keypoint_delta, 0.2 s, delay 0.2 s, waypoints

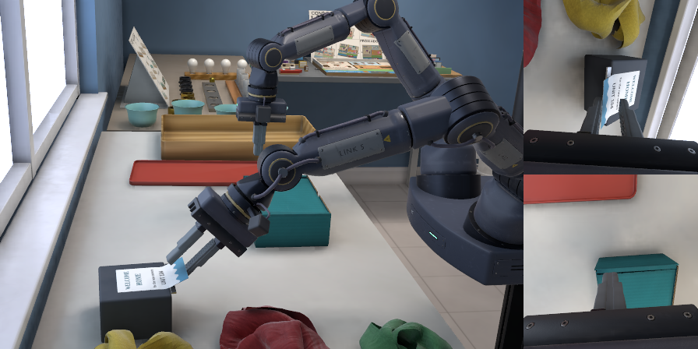R 11 458 1500, -3 100 -1, 99 3 15, 0. L -110 495 976, -69 71 -16, -69 -71 -17, 23. Base. Camera 596, 1 33 94, 100 -4 0

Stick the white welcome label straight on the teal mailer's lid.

R500500500495500500503501501 L500500500508508502492492498 B499500500
